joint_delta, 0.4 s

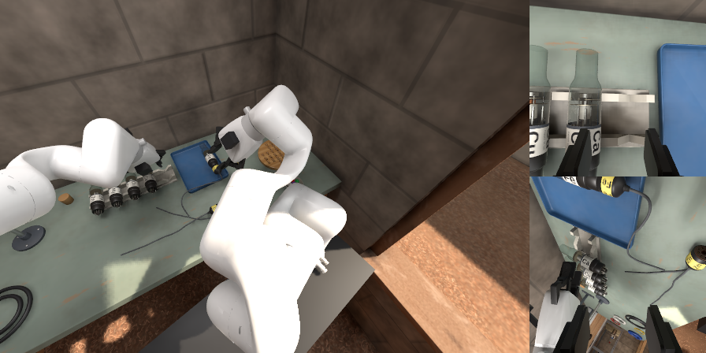R joints -75 -83 36 155 83 113 41, 382 -224 191, 46 53 -72, -87 8 -49, 47. L joints 31 18 7 106 -17 31 44, 579 -49 104, 42 -17 -89, -14 -98 13, 44. Camera -44 -48 650, 48 -40 -78, -64 -77 0

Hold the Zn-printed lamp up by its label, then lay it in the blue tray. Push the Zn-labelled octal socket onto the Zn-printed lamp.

R523430560436433515607500 L404446498558570532336503
